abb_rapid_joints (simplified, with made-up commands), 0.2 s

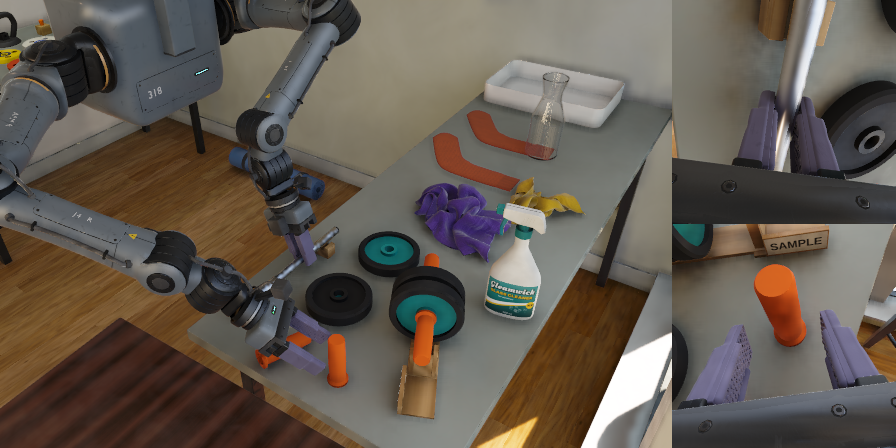R joints 81 57 -106 91 -16 -6 -91, 659 -273 68, 67 38 -64, 49 -87 0, 58. L joints 101 -7 -121 95 -60 -11 101, 461 -60 32, 34 0 -94, 94 0 34, 17. Torso joints 586. Base. Camera 1099 -796 826, -49 64 -59, 81 59 -3
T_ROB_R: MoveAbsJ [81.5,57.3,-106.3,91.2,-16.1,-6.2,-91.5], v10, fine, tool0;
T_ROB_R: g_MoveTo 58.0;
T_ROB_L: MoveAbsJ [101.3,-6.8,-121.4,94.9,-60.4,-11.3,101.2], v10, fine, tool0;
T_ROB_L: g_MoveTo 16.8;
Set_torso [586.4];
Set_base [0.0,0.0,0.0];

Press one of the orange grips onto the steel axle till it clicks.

T_ROB_R: MoveAbsJ [80.8,56.5,-106.4,90.2,-15.5,-6.2,-91.6], v40, fine, tool0;
T_ROB_L: MoveAbsJ [101.3,-6.8,-121.4,95.0,-60.4,-11.3,101.3], v10, fine, tool0;
T_ROB_L: g_MoveTo 0.1;
Set_base [0.1,0.1,0.0];
